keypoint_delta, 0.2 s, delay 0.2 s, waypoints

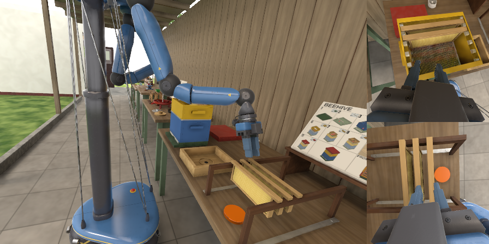R 296 285 600, 18 91 -37, -89 0 -45, 28. L -30 148 1316, 64 76 -3, -5 0 -100, 36. Base. Camera 1227, 3 29 96, 100 -9 0

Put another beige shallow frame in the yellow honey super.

R509518467493501492489501502 L495500502499500500499500500 B500500500
